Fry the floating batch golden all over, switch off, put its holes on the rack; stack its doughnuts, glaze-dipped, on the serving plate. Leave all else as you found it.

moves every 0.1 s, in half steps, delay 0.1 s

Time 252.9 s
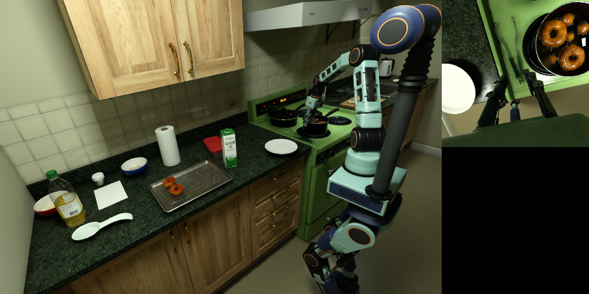C527 R635644595488598517583500556046e654535506

hold
hold
hold
hold
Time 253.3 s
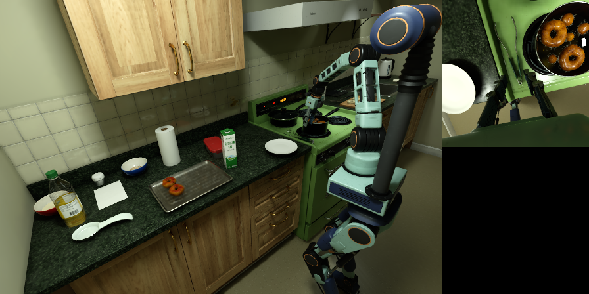C527 R635644595488598517583500556046e654535506

hold
hold
hold
hold
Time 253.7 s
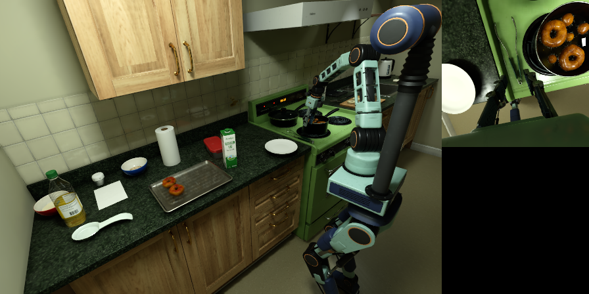C527 R635644595488598517583500556046e654535506

hold
hold
hold
hold
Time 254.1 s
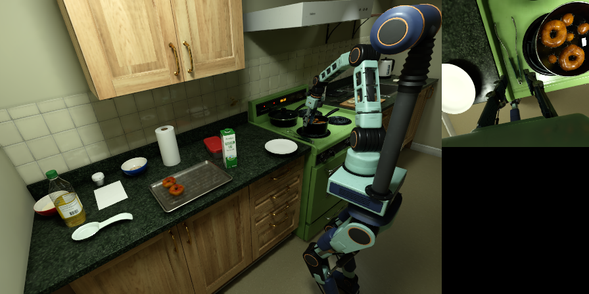C527 R635644595488598517583500556046e654535506

hold
hold
hold
hold
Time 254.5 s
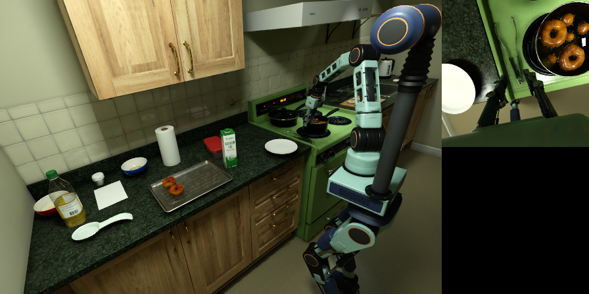C527 R635644595488598517583500556046e654535506

hold
hold
hold
hold
